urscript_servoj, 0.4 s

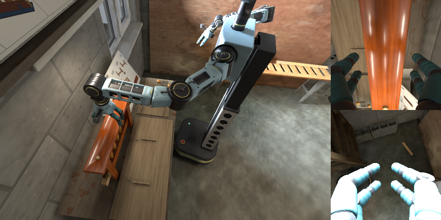R joints 84 139 -109 142 -109 46 -83, 271 -439 1021, 45 0 -90, 0 -100 0, 19, tips 18 -18 131, 19 18 131, -19 17 131, -19 -17 131. L joints 79 69 -67 56 -101 98 -1, 476 591 1111, 0 1 -100, 97 25 0, 91, tips 18 53 131, 19 -54 131, -19 -54 131, -19 55 132. Torso joints 819. Base. Camera 111 890 1742, 18 -58 -80, -93 -37 5
servoj([1.4622, 2.4199, -1.9016, 2.4793, -1.9001, 0.8004, -1.4504]) # right
rq_move(211) # right
set_thumb([0.018, -0.018, 0.131]) # right
set_index([0.019, 0.018, 0.131]) # right
set_middle([-0.019, 0.017, 0.131]) # right
set_ring([-0.019, -0.017, 0.131]) # right
servoj([1.3705, 1.2108, -1.1622, 0.9724, -1.7615, 1.7078, -0.0092]) # left
rq_move(47) # left
set_thumb([0.018, 0.053, 0.131]) # left
set_index([0.019, -0.054, 0.131]) # left
set_middle([-0.019, -0.054, 0.131]) # left
set_ring([-0.019, 0.055, 0.132]) # left
set_torso([0.819])
set_base([0.000, 0.000, 0.0000])

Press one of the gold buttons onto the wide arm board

servoj([1.4619, 2.4209, -1.9015, 2.4793, -1.8992, 0.7998, -1.4518]) # right
set_thumb([0.018, -0.018, 0.132]) # right
set_ring([-0.019, -0.018, 0.131]) # right
servoj([1.3384, 1.3304, -1.1388, 1.3342, -1.6880, 1.7177, 0.0389]) # left
rq_move(134) # left
set_thumb([0.018, 0.033, 0.131]) # left
set_index([0.019, -0.034, 0.131]) # left
set_middle([-0.019, -0.034, 0.131]) # left
set_ring([-0.019, 0.037, 0.132]) # left
set_base([0.000, 0.000, 0.0001])
